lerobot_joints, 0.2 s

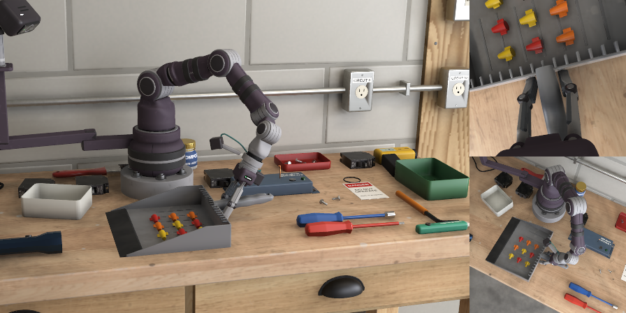R joints -46 63 -7 78 29 56 109, 252 95 31, 0 -50 -87, -100 0 0, 30. Camera 1731 -300 608, -92 26 -29, 27 96 2
{"j1.pos": -45.5, "j2.pos": 63.0, "j3.pos": -7.1, "j4.pos": 77.6, "j5.pos": 29.5, "j6.pos": 56.4, "j7.pos": 108.9, "grip.pos": 32}

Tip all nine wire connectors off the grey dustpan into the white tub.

{"j1.pos": -45.3, "j2.pos": 63.1, "j3.pos": -6.9, "j4.pos": 78.0, "j5.pos": 29.4, "j6.pos": 55.9, "j7.pos": 109.1, "grip.pos": 0}
